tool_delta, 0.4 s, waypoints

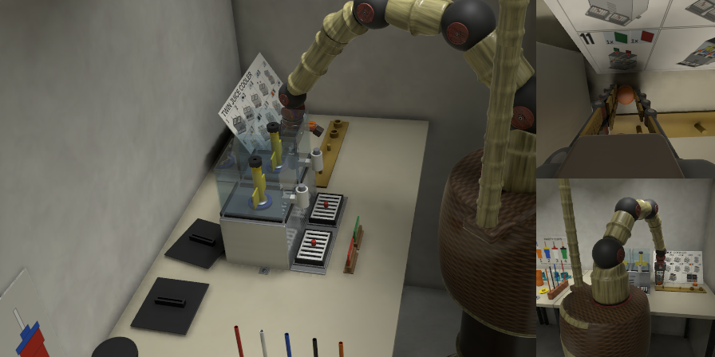R -33 1139 1625, -6 100 2, 28 -1 96, 33. Base. Camera 1164, -6 58 81, 100 10 0

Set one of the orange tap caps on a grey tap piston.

R471488351500500500490 B500500500
